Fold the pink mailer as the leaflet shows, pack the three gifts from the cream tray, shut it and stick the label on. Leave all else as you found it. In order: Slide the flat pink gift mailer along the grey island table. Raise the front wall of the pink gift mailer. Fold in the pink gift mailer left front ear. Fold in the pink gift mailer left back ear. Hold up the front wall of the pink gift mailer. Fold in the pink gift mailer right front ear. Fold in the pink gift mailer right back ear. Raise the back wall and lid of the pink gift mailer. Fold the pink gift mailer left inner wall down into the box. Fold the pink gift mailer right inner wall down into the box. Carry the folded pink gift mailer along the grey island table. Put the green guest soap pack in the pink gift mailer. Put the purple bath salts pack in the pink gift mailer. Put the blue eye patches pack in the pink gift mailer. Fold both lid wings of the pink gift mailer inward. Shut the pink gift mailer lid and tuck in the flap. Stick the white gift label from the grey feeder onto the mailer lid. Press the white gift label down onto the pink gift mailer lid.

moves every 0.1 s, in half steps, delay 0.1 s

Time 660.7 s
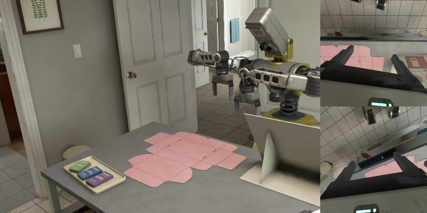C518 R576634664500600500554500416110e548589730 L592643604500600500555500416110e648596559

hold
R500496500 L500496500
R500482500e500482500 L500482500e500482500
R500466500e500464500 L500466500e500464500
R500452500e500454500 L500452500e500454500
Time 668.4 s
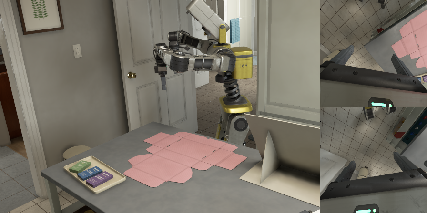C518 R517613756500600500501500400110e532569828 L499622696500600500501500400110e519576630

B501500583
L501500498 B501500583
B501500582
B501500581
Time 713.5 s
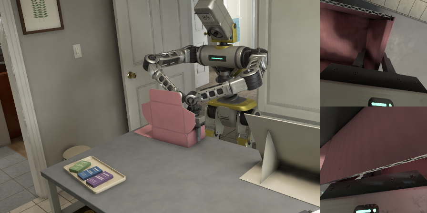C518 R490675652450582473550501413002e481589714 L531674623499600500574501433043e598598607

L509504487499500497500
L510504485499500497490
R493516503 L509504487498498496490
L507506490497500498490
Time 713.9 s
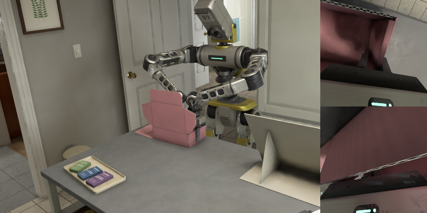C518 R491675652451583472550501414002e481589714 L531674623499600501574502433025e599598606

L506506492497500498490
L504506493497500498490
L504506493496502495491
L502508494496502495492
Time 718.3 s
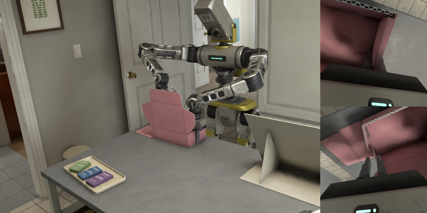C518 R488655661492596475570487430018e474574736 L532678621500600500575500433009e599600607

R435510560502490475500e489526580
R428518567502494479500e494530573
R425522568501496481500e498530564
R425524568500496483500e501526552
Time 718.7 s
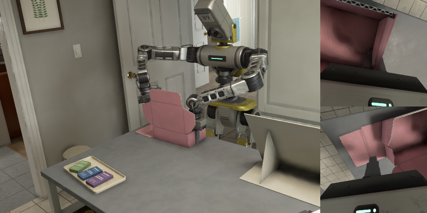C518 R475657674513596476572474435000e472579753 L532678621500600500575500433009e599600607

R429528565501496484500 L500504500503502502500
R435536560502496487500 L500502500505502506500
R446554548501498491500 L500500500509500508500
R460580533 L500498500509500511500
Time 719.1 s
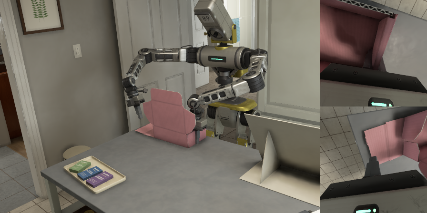C518 R460664687524594477570466437000e472585762 L532677621497600502574503433009e601600606

R479578520 L500496500509500508500
R500544500
R517514482500500500500
R533502469e497494479 L499498502501500503500
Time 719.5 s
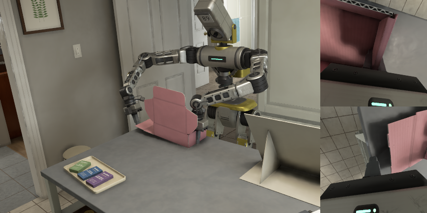C518 R457676690525594477570466437000e472592760 L533677621493600507574510433009e604601605

R536500469 L499500502500500500500
R523496480 L500500500496500495500
R509494494 L500500500491500492500
R502484497 L497498501490500490500
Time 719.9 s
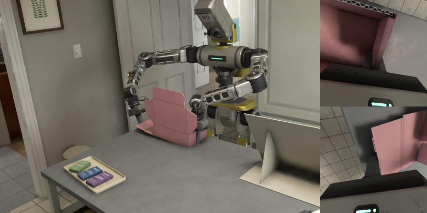C518 R462676685525594477570466437000e471591757 L533677621496600504574506433009e603600605

R506466495 L497500501493500493500
R513438487
R525420478
R532418471e501462498
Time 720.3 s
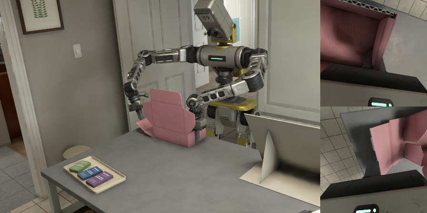C518 R464666683525594477569466437000e472588759 L532677621500600500574501433009e600600607

R538426465500500500520e501464488
R545436458e500470478 L500500500
R555454451500500500540e501474467
R563480443500500500540
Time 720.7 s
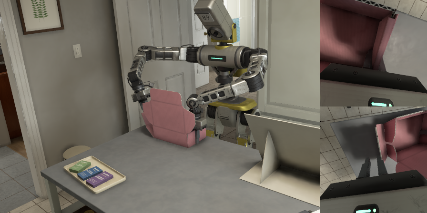C518 R473651675525594477570466437034e472580757 L532677621500600500575500433009e600600607

R563510443501500498540
R555538448501500498530
R543552462498500499500
R525552478497500498500
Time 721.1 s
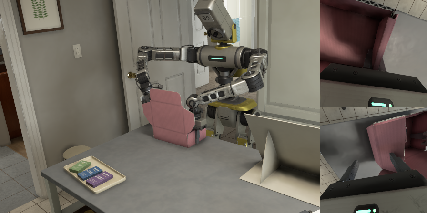C518 R486654663525594477569466437090e472579745 L532677621500600500574500433009e599600607

R510542492
R503524499
hold
R498504503
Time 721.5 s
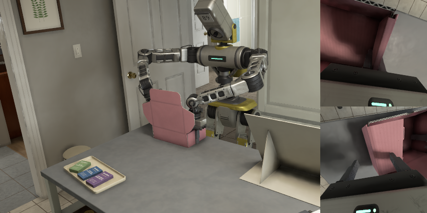C518 R489661661527593476569464437090e472583742 L532677621500600500574500433009e599600607

hold
R499504502500498500484e501496496
R505506496498498499500
R510506492498500499484
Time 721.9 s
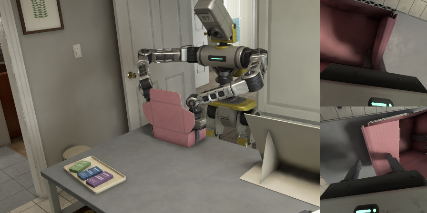C518 R489661660527593475569463438074e472583741 L532677621500600500574500433009e599600607

R511502491
R512498489502500501485
R513496487505500503500
R511504491510500510500
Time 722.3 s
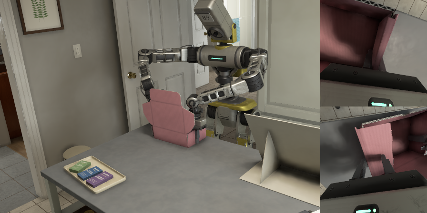C518 R492661658527593475569463437043e472583739 L532677621500600500574500433009e599600607

R507520493518498520500
R504534498524500526500
R500538500525500527500e525484428
R498536503524500526500
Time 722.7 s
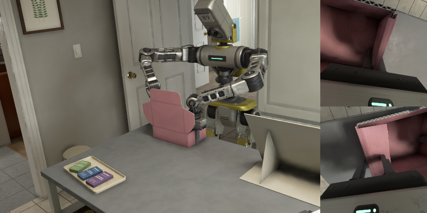C518 R493665657513598488573483434043e475580729 L532677621500600500574500433009e599600607

R498536503518500520500
R495534504511500512500
R494532505505500506500
R494526505
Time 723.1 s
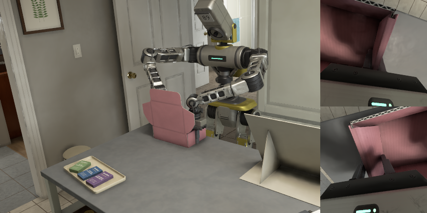C518 R493672657500600500574499433043e479580719 L532677621500600500574500433009e599600607

R494516505
R493508507500500500483e496510507
R492502509e494506513
R490500508e495502511 L501500498500500500500
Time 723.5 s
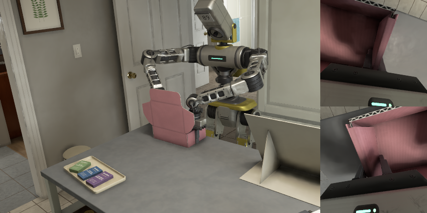C518 R492675658501600499574499433029e479582719 L532677622500600500574500433009e599600607

R491502506502500501490
R493502507503500502490 L506500495
R494502505502500504490
R494502505502500504490
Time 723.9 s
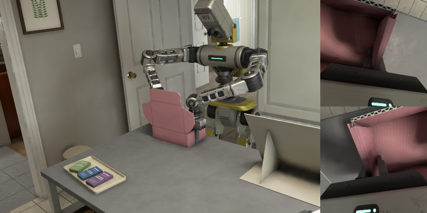C518 R491675659501600499574498433020e478583720 L532677622500600500574500433009e599600607

R496502502503500502491
R496502502503500502492
R499504502503500502494
R499504502501500503494
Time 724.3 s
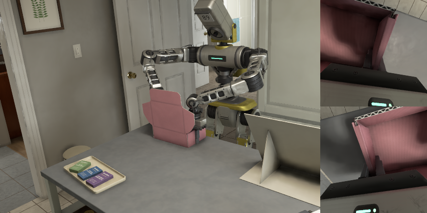C518 R491675659501600500574499433009e478583720 L532677621500600500574500433009e599600607

R500504500502500501495
R500504500502500501495
hold
R500504500500500500508
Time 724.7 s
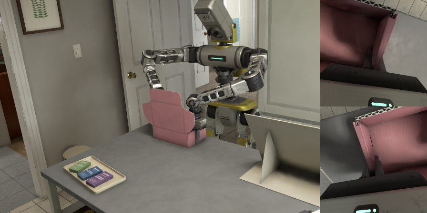C518 R491675659500600500574500433009e478583720 L532677621500600500574500433009e599600607

R500506500
R500510500
R500514500
R500518500
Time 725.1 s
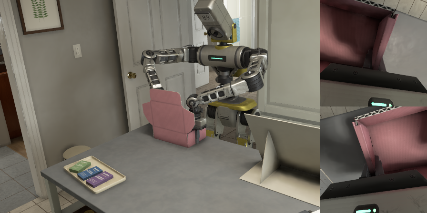C518 R491675659500600500574500433010e478583720 L532677621500600500574500433009e599600607

R500520500
R502518501
R502514501
hold
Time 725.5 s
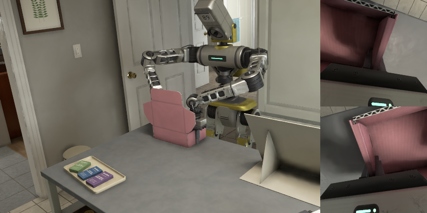C518 R491677659500600500574500433010e479584719 L532677621500600500574500433009e599600607

hold
hold
R501508503500500500490 L498500499500500500521
R501504503 L500492500
R501502503 L499458502
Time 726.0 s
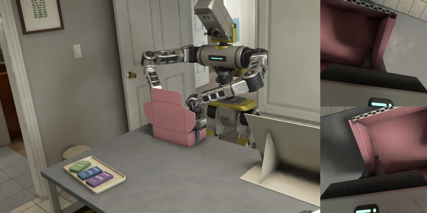C518 R491677659500600500574500433009e479584719 L532677621500600500574500433013e599600607

R502500501 L502420501500500500526
L502402501500502500500e511450491
L504402501501510498500e513446492
R500500500 L507406497501542498500e513450495
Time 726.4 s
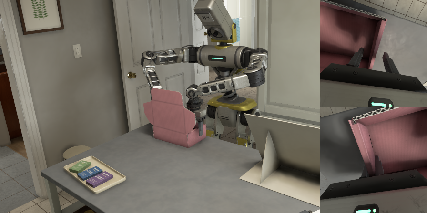C518 R491677659500600500574500433009e479584719 L533663622500600499574500433056e601592605

L510410492500574500500e518454495
L511412491500590500500
L512412493501594498500
L513412492501594498500
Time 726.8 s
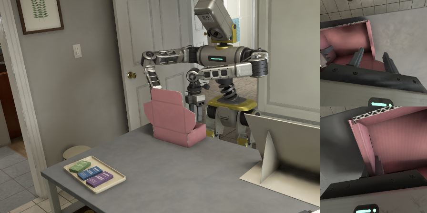C518 R491677659500600500574500433009e478584720 L534642621499600500535500406056e605582604

L509416487500590500500
L492430476500582500500
L475446462498572499500e479476510
L455464445499562497500e460480516
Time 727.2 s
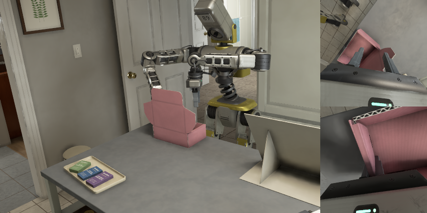C518 R491677659500600500574500433009e478584720 L536624617499600500470500405056e607576604

L440476440500552500500
L433488467500536500500
L431494502498522499500
L430498535497510501500
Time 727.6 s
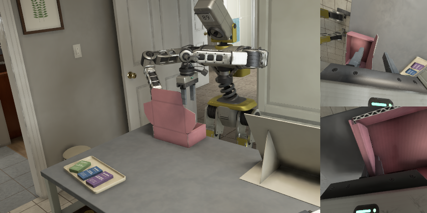C518 R491677659500600500574500433009e479584719 L524618607500600501436501423056e595574609

L435500550499502502460
L461502536499500502460
L487502513499500502464
hold
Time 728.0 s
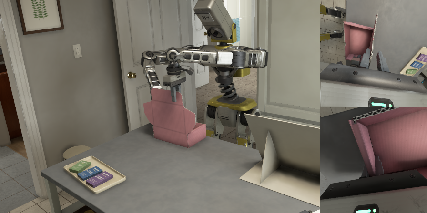C518 R491677659500600500574500433009e479584719 L511618615501600500433500426016e583574616

L499500497498500503500
L496502495480500518500
L496504492461500536500e561486464
L496508492451500544500e564484466
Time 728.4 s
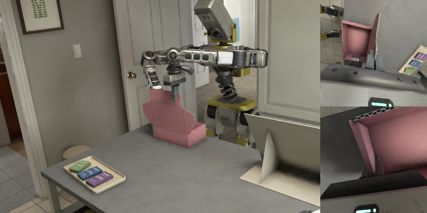C518 R491677659500600500574500433009e479584719 L511618615495600494433492426002e585573615

L494510491450500546500
L492512487450500546500
L490514486451498544500
L488516482451498544500
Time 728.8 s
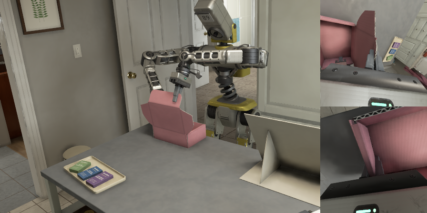C518 R491677659500600500574500433009e479584719 L510619613463584460444446438002e597571609

L485520480449498543500
L484522477449498543500
L484524477451498544500
L482524476452498542500e466554511
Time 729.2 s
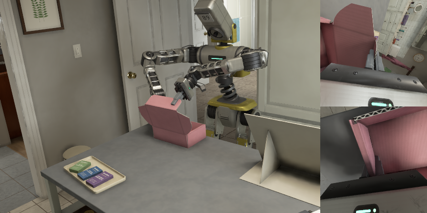C518 R491677659500600500574500433009e479584719 L507623610440547435468412465002e598578607

L482526473452496542500e461558515
Re499500504 L480530469451496544500e457570524
L480530469453496541500e455576530
L489518480470496526500
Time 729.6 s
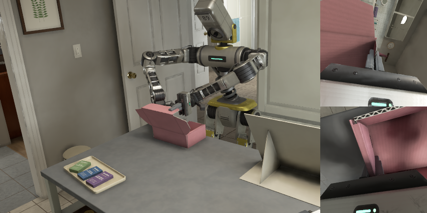C518 R491677659500600500574500433009e479585719 L503629606432500427500400500002e590591610

L500502493494496505500
L513482506528496473500
L526466518556494446500e556438463
L535458531566496438500e564466466
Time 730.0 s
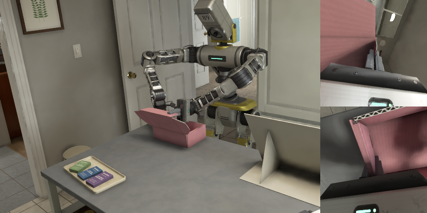C518 R491677659500600500574500433009e479584719 L502630605432496427503400503002e589593611

L535458534564498442500e545498480
L523472523542500463500e520506492
L509488508515500486500e503508499
Le500504500
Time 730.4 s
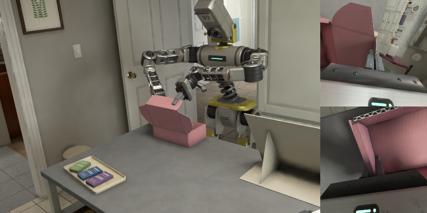C518 R491677659500600499574500433009e479584720 L508622612443552437465415461002e599589606

hold
L501498498499500502528
L501498498
hold
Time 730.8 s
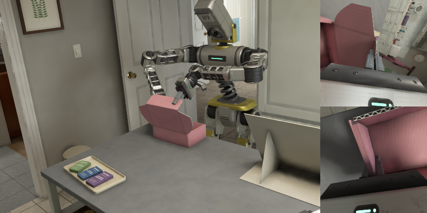C518 R491677659500600500574500433009e479584719 L509622612443553438464415460006e600590606

hold
L504502498
L522500481
L544500460
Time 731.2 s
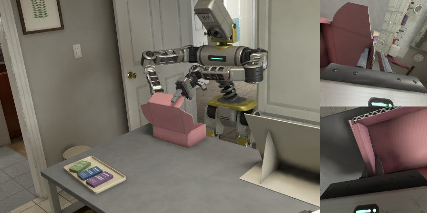C518 R491677659500600500574500433009e479584719 L509622612443553437465415461030e600590605

L554500449
L559502453502498497500
L580512482528492480500
Re502500497 L604522515556486463500e561472493
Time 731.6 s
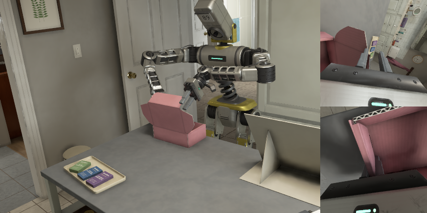C518 R491677659500600500574500433009e478584720 L520622602444554437464416460030e614590602

L616522535572482455500
R500498500 L619518542572478455540
R500480500 L608500537561456471500
R503456499 L595482531542428488500
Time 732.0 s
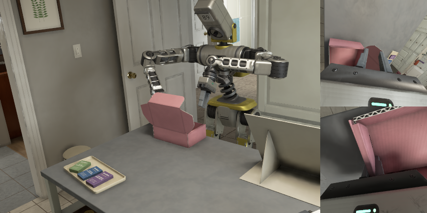C518 R491677659500600500574500433009e479584719 L544626608471590466453456424044e627586601

R511440502 L589472526529414496500e537484503
R519434508500502500500 L587470525526408498500e543482505
R525432510 L585468524527408496500e546484507
R525434510500502500500 L582468525527408496500
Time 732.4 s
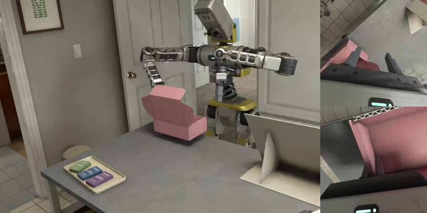C518 R493666660499600500574500433009e478577722 L563621614490598481505481402070e636583601

R527434511e503458517 L581468526526408498500
R525436510499502497500e504458515 L577468526526412498500
R517458507 L551478518517442497500
L517492507507476497500
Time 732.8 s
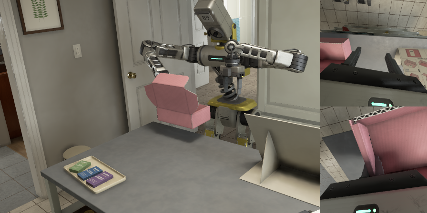C518 R498651662499600500573500432009e479568726 L581614619499600497565499424070e648581604

R500502500500500500500
hold
hold
R500498500
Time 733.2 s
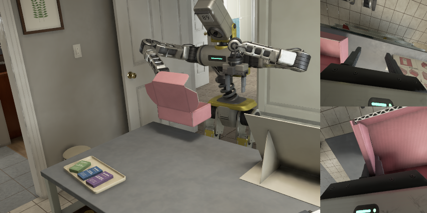C518 R499650663500600500573500431009e479567726 L583613620500600500573500432070e650581605

B500500497
B500500492
B500500486
B500500479
